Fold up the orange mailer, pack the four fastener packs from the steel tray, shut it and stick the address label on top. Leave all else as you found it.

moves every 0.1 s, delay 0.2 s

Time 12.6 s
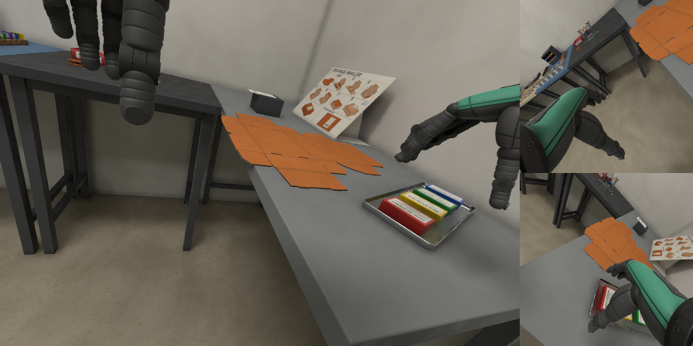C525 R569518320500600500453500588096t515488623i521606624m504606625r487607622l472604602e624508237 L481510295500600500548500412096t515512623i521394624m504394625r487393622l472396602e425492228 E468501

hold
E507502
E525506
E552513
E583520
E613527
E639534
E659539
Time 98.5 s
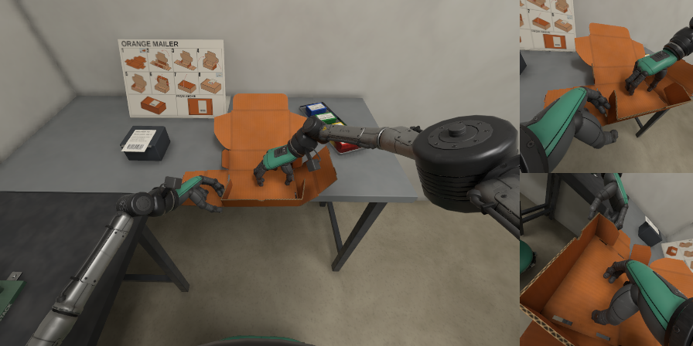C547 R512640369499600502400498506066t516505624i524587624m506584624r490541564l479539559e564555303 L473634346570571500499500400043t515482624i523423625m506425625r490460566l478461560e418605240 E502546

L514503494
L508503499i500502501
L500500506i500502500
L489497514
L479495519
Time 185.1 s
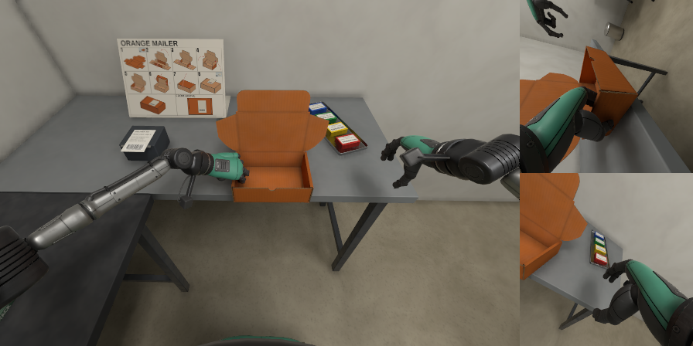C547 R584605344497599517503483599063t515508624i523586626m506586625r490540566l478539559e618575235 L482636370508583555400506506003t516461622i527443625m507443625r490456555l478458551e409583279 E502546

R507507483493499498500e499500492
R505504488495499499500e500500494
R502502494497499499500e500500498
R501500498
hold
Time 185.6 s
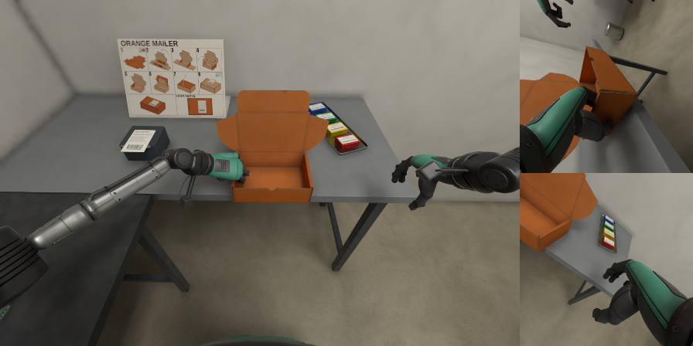C547 R588610333500600501500499600063t515508624i523586626m506586625r490540566l478539559e618576230 L482637370508583555400506506003t516461622i527443625m507443625r490456555l478458551e409583279 E502546

hold
hold
B503498502
B509495506
B516492511
B523489515
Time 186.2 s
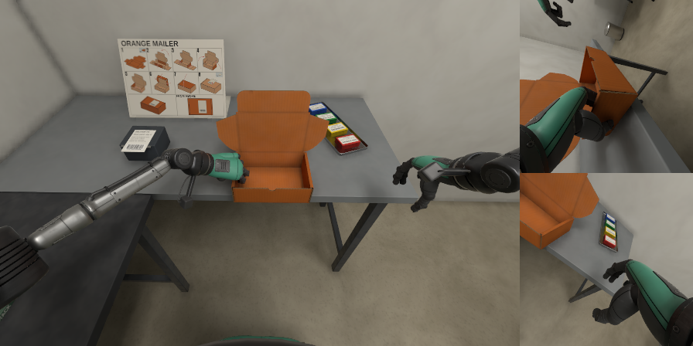C547 R589609332500600500499500600063t515508624i523586626m506586625r490540566l478539559e618576229 L482637370508583555400506506003t516461622i527443625m507443625r490456555l478458551e409583279 E502546

Lt504467482i493516493m498520489 B529486518
Lt505464479i493518492m498522487 B534483521
Lt505464478 B537481524
Li496519491 B541479527
B544478529
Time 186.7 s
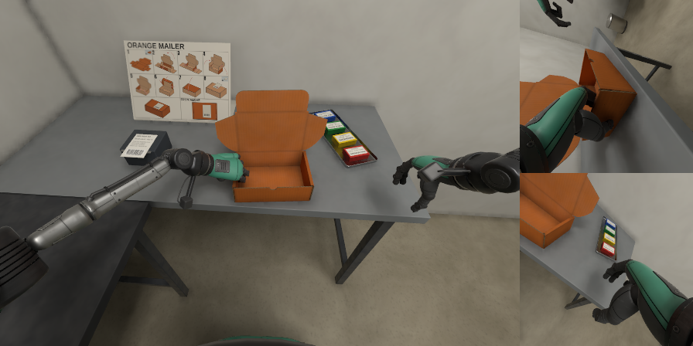C547 R589610332500600500499500600063t515508624i523586626m506586625r490540566l478539559e617576227 L482637370508583555400506506003t516461622i524442625m506443625r490456555l478458551e408583278 E502546

B546478529
B546477530
B546477530
B545478529
R500500500 Lt504465479 B543479527
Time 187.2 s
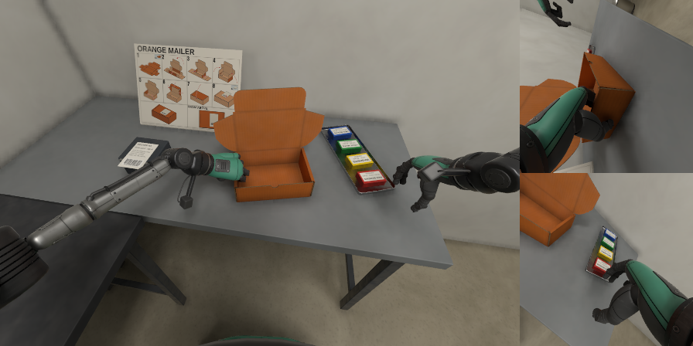C547 R589610332500600500499500600063t515508624i523586626m506586625r490540566l478539559e616576226 L482637370508584554400506506003t516460622i523442625m506443625r490456555l478458551e408583277 E502546

B540480526
B535482523
B531485520
B525488516
Lt503465479 B519490513
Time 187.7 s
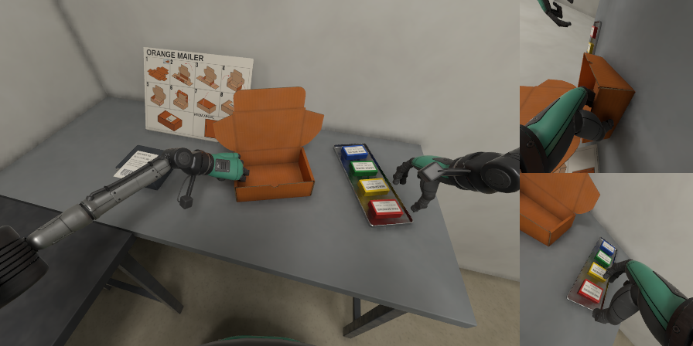C547 R589610332500600500499500600063t515508624i523586626m506586625r490540566l478539559e617576227 L482637369508584554400506506003t516460622i523442625m506444625r490456555l478458551e408583277 E502546

B512493508
B506497504
hold
Lt502465479
hold
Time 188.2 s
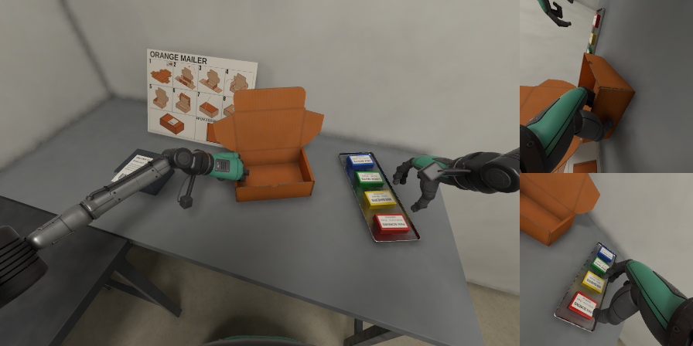C547 R589610332500600500499500600063t515508624i523586626m506586625r490540566l478539559e617576229 L482637370508584554400505506003t516460622i523442625m506444625r490456555l478458551e408583278 E502546

hold
hold
hold
Lt501465480
hold
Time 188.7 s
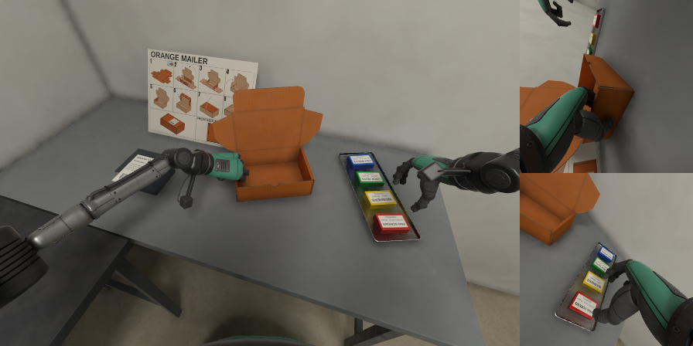C547 R589610332500600500499500600063t515508624i523586626m506586625r490540566l478539559e618576229 L482637370508584554400506506003t516460622i523442625m506444625r490456555l478458551e409583279 E502546

hold
L500500500500500500500 E494500
E475499
E449499
E432499
E435500
Lt500465480i498519491
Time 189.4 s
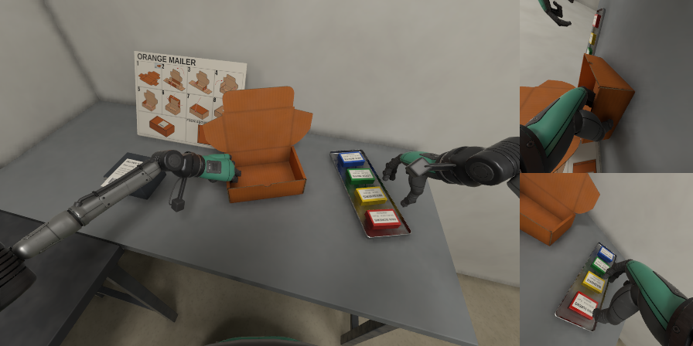C547 R581610338500600500492500600063t515508624i523586626m506586625r490540566l478539559e618576238 L472637368504584554400506498003t515460622i523442625m506444625r490456555l478458551e405583272 E497546

hold
Li497517492
Lt500464479i495513494
hold
hold
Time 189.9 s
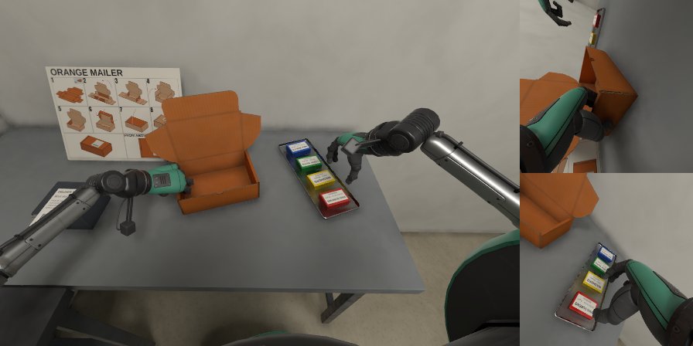C547 R555610354500600500470500595063t515508624i523586626m506586625r490540566l478539559e613576264 L442637358492584554403506476003t514461623i527443624m506443625r490456555l478458551e399583250 E485546

Li496515494
Lt500477490i498509497m500514493
R500502500 Lt500496499i500502500m500503499
R501503500 Lt500501500i501499500m499499500
R501504499 L500500500t500501500i500498500m499499500
R501504500 Lt500501499i500498499m499498499
R500504500 L500499500t500502499i500498499m500498499
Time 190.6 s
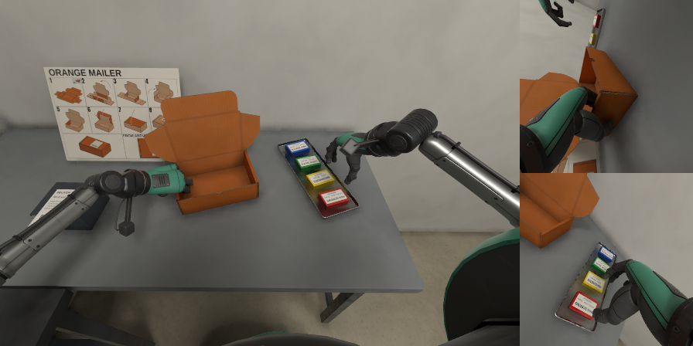C547 R555610354500600500470500595063t515508624i523586626m506586625r490540566l478539559e613576264 L442637358492584554403506476005t514462623i525442625m507443626r490456556l478458551e399583249 E484546

R500504500 Lt500508500i500493500m500491499r500502502l500501502
R500504499500501500500 L500498500t500513501i500489501m500489500r500501504l500501503
R501504499 L500495501t500510502i499491501m501491500r500502507l501502506
R501503499 L500488501499498502500i499496500l500501504
R501503500 L500480501498497503500t501502501r500500504l500500503
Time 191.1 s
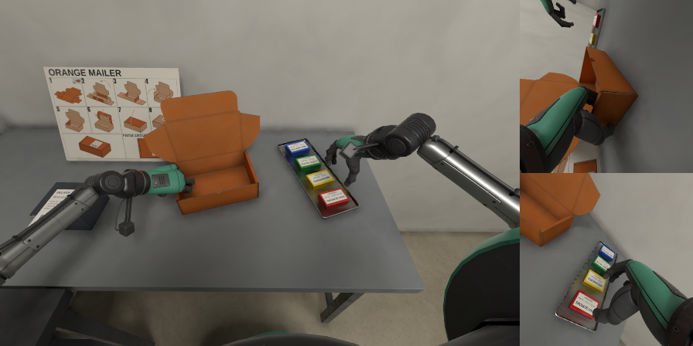C547 R555612354500600500470500595063t515508624i523586626m506586625r490540566l478539559e613577263 L442636358491584554403506476017t514468623i525436625m506436625r490458557l478459552e399583249 E484546

R500504500 L500472500497497504500r500500502l500500502
R500504500 L499467499497497502500r500500502
R501504500 L496464498497496499500
R501504499 L493465498496493495500r500500502l501500501
R501504499 L491473497495490491500r500501501
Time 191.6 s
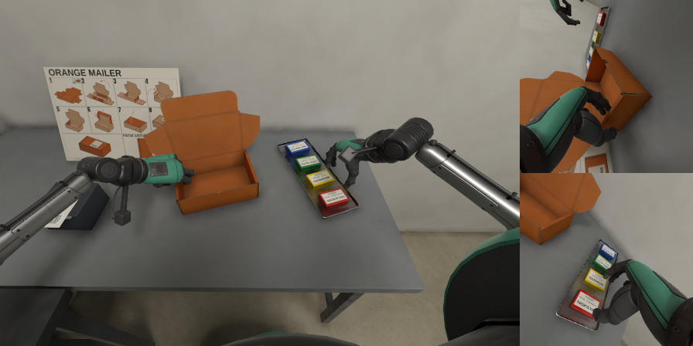C547 R556614353500600500470500596063t515508624i523586626m506586625r490540566l478539559e613578262 L442628358486585551404501472032t515477625i524430625m506429625r490459564l478460557e396579251 E484546

R500503499 L491481496493488488500r500501501
R500504500500501500500 L490487496492487487500l500501501
R500504500 L490488496493486487500
R501504500 L490489496493486487500
R501504499 L490489496493486488500
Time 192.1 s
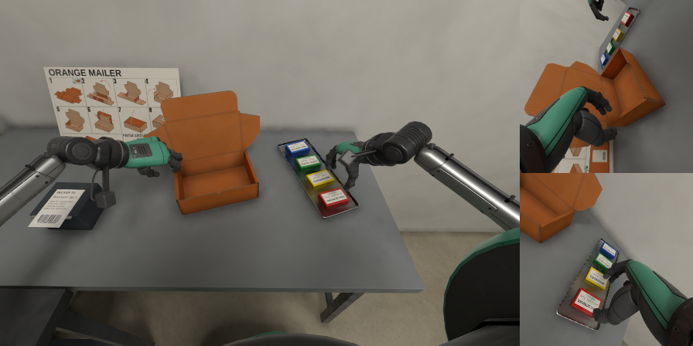C547 R556617353500600500471500596063t515508624i523586626m506586625r490540566l478539559e612578262 L438614356491591540411511455032t515477625i524430625m506429625r490460566l479461559e392575249 E484546

R501504499 L490489496492486488500
R501504500 L490489495492486488500
R501503500 L490489495493486487500
R500503499 L490488496493487487500
R500503499 L490488496493487488500
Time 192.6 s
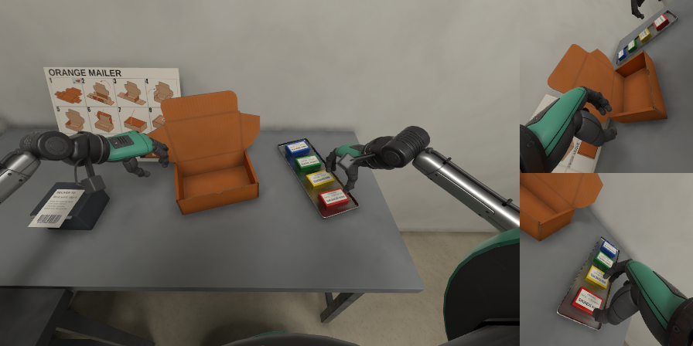C547 R556619353500600500471500596063t515508624i523586626m506586625r490540566l478539559e612579261 L433608353504596527429522433032t515477625i524430625m506429625r490460566l478461559e390574245 E484546

R500504499 L489489496493486488500
R501504500500501500500 L490490495493486488500
R501504500 L490489495493486487500e493494492
R501504500 L489488495493487488500
R500504500 L490489495492487488500
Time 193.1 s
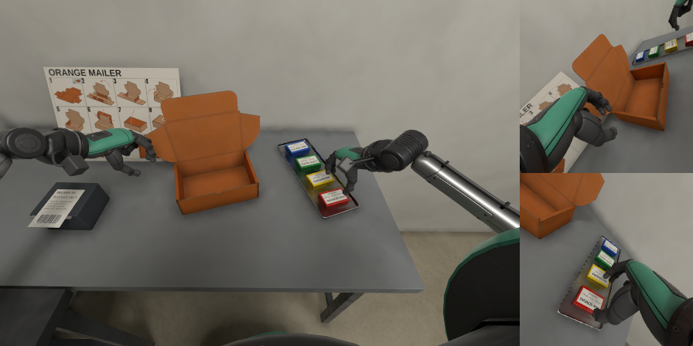C547 R557621353500600500471500596063t515508624i523586626m506586625r490540566l478539559e612579260 L429603351518597519450525417032t515477625i524430625m506429625r490460566l478461559e387573241 E484546

R501503499 L490489495492487488500
R501503500 L491491496494488489500
L494495498497493493500
hold
L500499500
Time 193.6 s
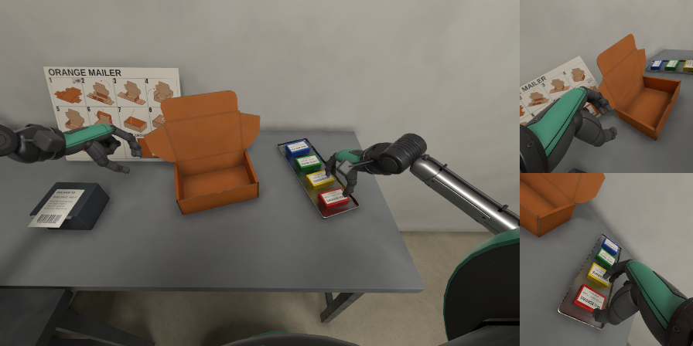C547 R557623353500600500472500596063t515508624i523586626m506586625r490540566l478539559e612580259 L424597348536593513478522405032t515477625i524430625m506429625r490460566l478461559e384570237 E484546

hold
hold
hold
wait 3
R501512498500501501500
R501524497
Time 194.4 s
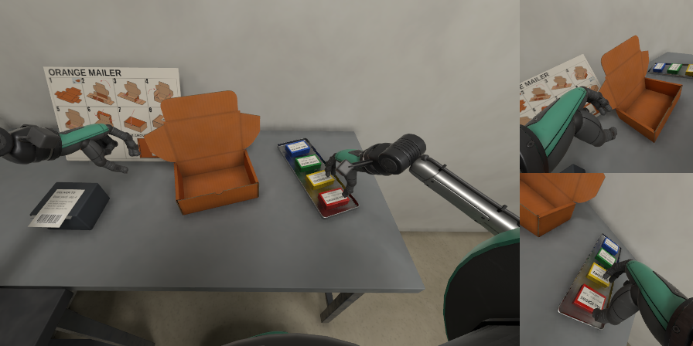C547 R557623353500600500472500596063t515508624i523586626m506586625r490540566l478539559e612580260 L424597348538592513480521404032t515477625i524430625m506429625r490460566l478461559e384570237 E484546

R501529496
R501523498500500500500
R500518499
R500514500
R500511500
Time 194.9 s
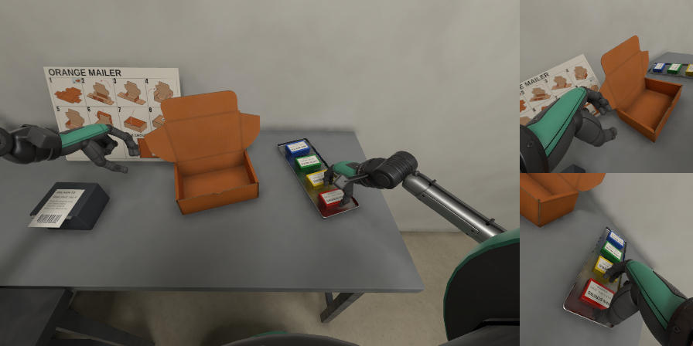C547 R558633352499600500473500596063t515508624i523586626m506586625r490540566l478539559e610583257 L424597348538592513480521404032t515477625i524430625m506429625r490460566l478461559e384570237 E484546

R500509500
R500509499
R500508499
R499505500
hold
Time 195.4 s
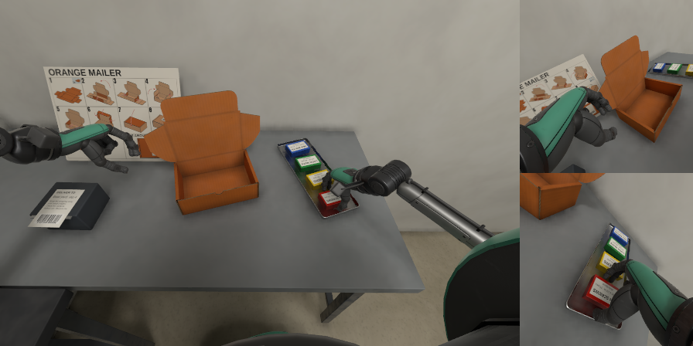C547 R558639352500600500473500596063t515508624i523586626m506586625r490540566l478539559e609585256 L424597348538592513480521404032t515477625i524430625m506429625r490460566l478461559e384570237 E484546

hold
hold
Rt500503500i500499499m500497500
Rt500506500i500496499m500495500
Ri500496500
Rt500505500i500495500m500495500
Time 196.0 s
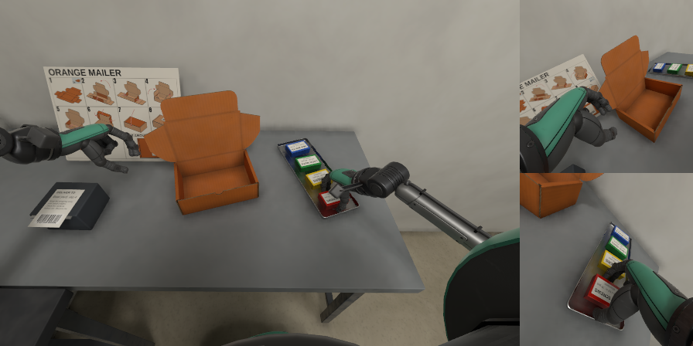C547 R557640352500600500473500596062t515509624i523586626m506585625r490540566l478539559e608585256 L424597348538592513480521404032t515477625i524430625m506429625r490460566l478461559e384570237 E484546

Rt500504500i500495500m500495500
Rt500504500i500495500m500495500
Rt500499500i500495500m501500500
Ri500495500m500501500
Rt500504500i500499500m500498500
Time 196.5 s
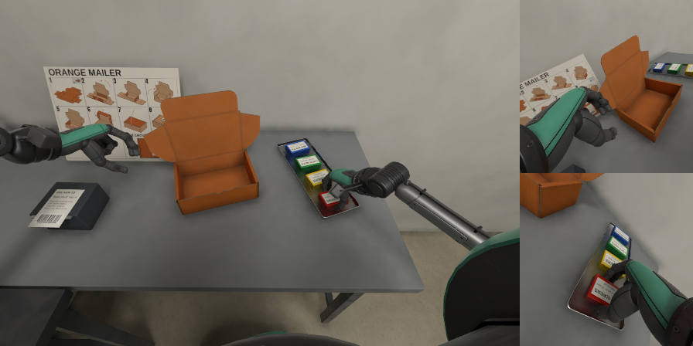C547 R557640352500600500473500596048t515515624i523578625m506578625r490540566l478539559e608585256 L424597348538592513480521404032t515477625i524430625m506429625r490460566l478461559e384570237 E484546

Rt501514499i500497500m500494499r500500498l501501498
Rt501522497i499494499m500490498r500500497
Rt501521496i499491499l501501497
Rt501521496i499489498m499489497r500500497
Rt501520496m499488497r500500497l501500498
